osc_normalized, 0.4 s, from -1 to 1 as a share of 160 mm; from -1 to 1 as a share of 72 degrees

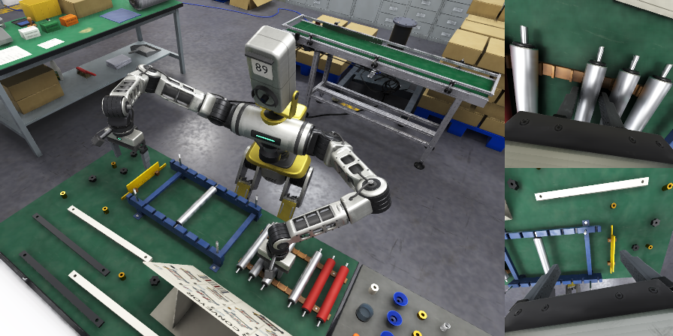R 416 -355 260, 0 0 -100, 0 -100 0, 110. L 455 196 21, 0 1 -100, -15 -99 -1, 39. Base. Camera 948 293 997, -65 -26 -71, -42 91 5

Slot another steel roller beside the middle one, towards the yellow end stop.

[0.000, 0.000, 0.000, 0.000, 0.000, 0.000, -1.00, -0.002, 0.002, -0.002, 0.000, 0.000, 0.000, 1.00, 0.000, 0.000, 0.000]
